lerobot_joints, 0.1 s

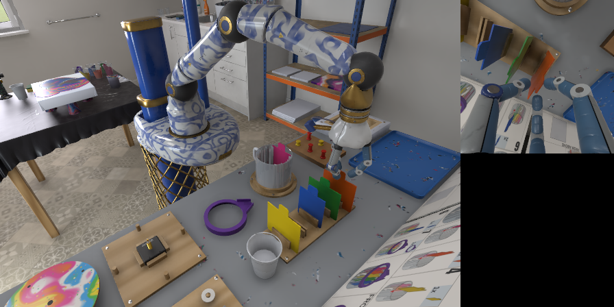R joints -11 45 0 65 0 70 -76, 632 107 131, 0 0 -100, 5 100 0, 25, tips 0 -20 147, 18 10 146, -18 10 146. Torso joints 508. Camera 887 -426 570, -66 49 -56, 63 77 -7
{"j1.pos": -10.7, "j2.pos": 45.2, "j3.pos": -0.1, "j4.pos": 64.9, "j5.pos": -0.1, "j6.pos": 69.7, "j7.pos": -76.4, "grip.pos": 18, "thumb_x.pos": 0.0, "thumb_y.pos": -20.5, "thumb_z.pos": 146.6, "index_x.pos": 17.9, "index_y.pos": 10.2, "index_z.pos": 146.3, "middle_x.pos": -17.8, "middle_y.pos": 10.4, "middle_z.pos": 146.4, "t1.pos": 507.9}

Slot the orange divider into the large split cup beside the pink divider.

{"j1.pos": -11.4, "j2.pos": 45.3, "j3.pos": 0.0, "j4.pos": 65.3, "j5.pos": -0.1, "j6.pos": 69.3, "j7.pos": -75.7, "grip.pos": 18, "thumb_x.pos": 0.0, "thumb_y.pos": -20.2, "thumb_z.pos": 146.3, "index_x.pos": 17.3, "index_y.pos": 9.8, "index_z.pos": 146.3, "middle_x.pos": -17.8, "middle_y.pos": 10.5, "middle_z.pos": 146.3, "t1.pos": 507.9}
